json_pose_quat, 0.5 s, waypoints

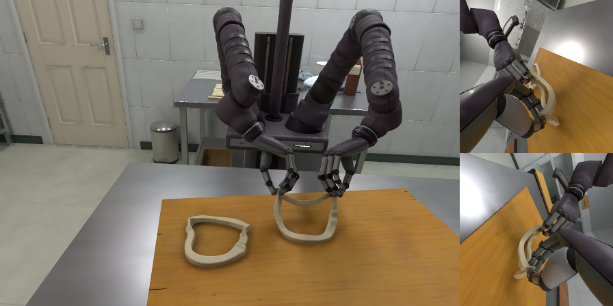R 688 -52 108, 51 10 -85, -4 99 10, 3, tips 15 31 140, 21 50 141, 4 48 140, -13 44 136, -28 45 121. L 681 100 107, 53 -6 -85, -5 99 -10, 2, tips 15 -31 140, 21 -49 141, 4 -48 140, -12 -42 136, -28 -45 121. Camera 1324 -161 548, -88 -3 -47, -5 100 3
{"right": {"position": [0.688, -0.052, 0.108], "rotation": [0.266, -0.008, 0.962, 0.052], "gripper": 0.003, "thumb": [0.015, 0.031, 0.140], "index": [0.021, 0.050, 0.141], "middle": [0.004, 0.048, 0.140], "ring": [-0.013, 0.044, 0.136], "little": [-0.028, 0.045, 0.121]}, "left": {"position": [0.681, 0.100, 0.107], "rotation": [0.272, -0.036, 0.961, -0.043], "gripper": 0.002, "thumb": [0.015, -0.031, 0.140], "index": [0.021, -0.049, 0.141], "middle": [0.004, -0.048, 0.140], "ring": [-0.012, -0.042, 0.136], "little": [-0.028, -0.045, 0.121]}}

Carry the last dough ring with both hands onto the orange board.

{"right": {"position": [0.678, -0.047, 0.036], "rotation": [0.265, -0.008, 0.963, 0.052], "gripper": 0.000, "thumb": [0.015, 0.033, 0.139], "index": [0.021, 0.048, 0.140], "middle": [0.004, 0.048, 0.139], "ring": [-0.013, 0.043, 0.136], "little": [-0.028, 0.046, 0.121]}, "left": {"position": [0.669, 0.094, 0.035], "rotation": [0.269, -0.035, 0.962, -0.043], "gripper": 0.001, "thumb": [0.015, -0.033, 0.139], "index": [0.021, -0.048, 0.140], "middle": [0.004, -0.047, 0.140], "ring": [-0.012, -0.043, 0.136], "little": [-0.028, -0.046, 0.121]}}
